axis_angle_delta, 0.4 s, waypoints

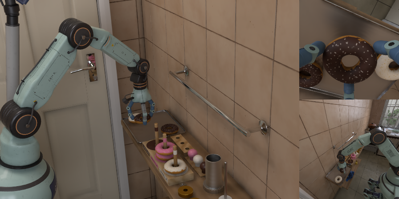R 447 240 67, 0 -1 -100, -3 100 -1, 77, tips 0 -47 146, 41 23 146, -40 23 147. Base. Camera 233 -1442 903, 14 90 -40, 98 -18 -7

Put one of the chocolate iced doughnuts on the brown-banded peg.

position: 1.8 -12.3 7.4; rotation: -0.01 0.02 -1.00 22.8; gripper: 6.3; thumb: 0.0 0.2 -0.1; index: -0.4 -0.2 0.0; middle: 0.4 -0.2 0.0
base: 0.0 0.0 0.0
